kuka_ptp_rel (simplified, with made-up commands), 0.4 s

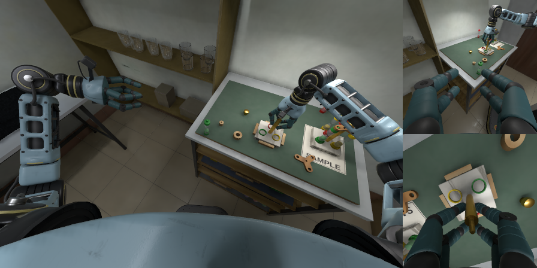R joints 54 55 -51 97 -109 98 169, 497 -306 91, 3 2 -100, 72 69 3, 12, tips 19 -13 131, 19 15 131, -19 7 129, -19 -5 128. L joints 12 42 17 112 -77 88 -133, 458 240 249, 31 -86 -41, -93 -36 5, 39, tips 19 28 131, 19 -27 131, -19 -27 131, -19 27 131. Torso joints 726. Base. Camera 123 4 553, 54 3 -84, 6 -100 0

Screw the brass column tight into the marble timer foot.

R: PTP_REL {A1 0.68, A2 -0.21, A3 -0.90, A4 -0.26, A5 0.33, A6 -0.67, A7 -12.04}
R: GRIP(29.8)
R: SET_thumb({thumb_x 0.0, thumb_y -11.3, thumb_z 0.4})
R: SET_index({index_x 0.0, index_y 8.2, index_z 0.5})
R: SET_middle({middle_x 0.0, middle_y 13.2, middle_z 2.4})
R: SET_ring({ring_x 0.0, ring_y -13.7, ring_z 2.5})
L: GRIP(38.2)
